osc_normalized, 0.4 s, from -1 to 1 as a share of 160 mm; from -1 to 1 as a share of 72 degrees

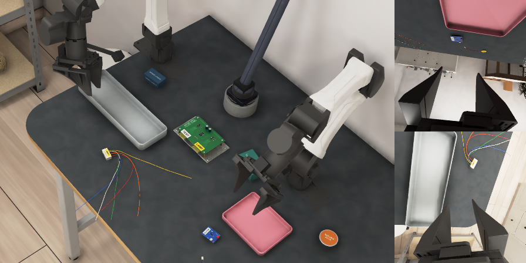R 369 -218 127, 20 31 -93, 84 43 32, 50. L 292 305 129, 77 -7 -63, 10 100 1, 75. Camera 1047 814 1461, -46 -43 -77, -75 66 8

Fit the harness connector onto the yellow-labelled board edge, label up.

[0.189, 0.502, -0.150, -0.179, 0.037, 0.410, -0.33, 0.000, 0.000, 0.000, 0.000, 0.000, 0.000, -1.00]
